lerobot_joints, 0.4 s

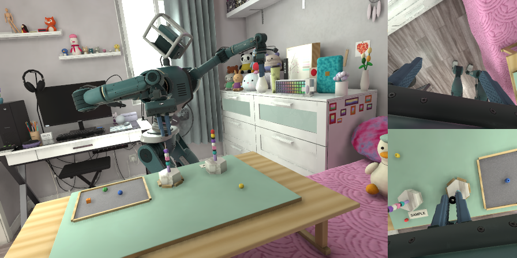R joints 94 122 -82 140 -98 92 -115, 229 -477 988, 19 -22 -96, -76 -65 0, 14. L joints 126 42 -112 74 -66 100 -151, 517 295 1134, 0 0 -100, 0 -100 0, 110. Torso joints 369. Base. Camera 649 -1224 1197, -37 90 -24, 93 35 -11
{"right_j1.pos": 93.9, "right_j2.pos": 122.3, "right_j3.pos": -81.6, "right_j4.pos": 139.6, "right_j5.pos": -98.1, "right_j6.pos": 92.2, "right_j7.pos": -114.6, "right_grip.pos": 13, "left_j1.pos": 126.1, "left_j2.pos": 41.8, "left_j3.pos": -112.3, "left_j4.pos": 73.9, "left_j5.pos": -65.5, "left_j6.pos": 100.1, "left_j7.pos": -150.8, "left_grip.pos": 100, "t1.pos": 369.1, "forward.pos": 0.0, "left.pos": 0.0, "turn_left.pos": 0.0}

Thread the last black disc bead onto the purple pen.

{"right_j1.pos": 93.8, "right_j2.pos": 125.0, "right_j3.pos": -81.3, "right_j4.pos": 141.3, "right_j5.pos": -97.7, "right_j6.pos": 91.9, "right_j7.pos": -115.3, "right_grip.pos": 0, "left_j1.pos": 126.1, "left_j2.pos": 41.8, "left_j3.pos": -112.3, "left_j4.pos": 74.0, "left_j5.pos": -65.5, "left_j6.pos": 100.1, "left_j7.pos": -150.8, "left_grip.pos": 100, "t1.pos": 369.1, "forward.pos": 0.0, "left.pos": 0.0, "turn_left.pos": 0.0}
